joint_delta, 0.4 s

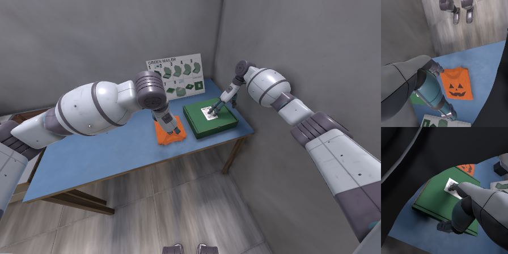R joints 82 30 -54 60 80 -94 -85, 822 -255 887, 7 -26 -96, -29 92 -27, 119, tips 21 23 153, 36 164 133, 6 191 125. L joints 82 45 -66 129 58 -93 -64, 598 133 1011, 70 31 -64, 38 60 71, 119, tips 21 13 152, 30 -130 153, 6 -130 155. Torso joints 495. Base. Head 0 50. Camera 181 1 1458, 64 0 -77, 0 -100 0

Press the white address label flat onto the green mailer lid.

R502498488498480504505500t500500500i500498501m500492509 L501499500498501499499500t500500501i500500500m500501500 B500500500
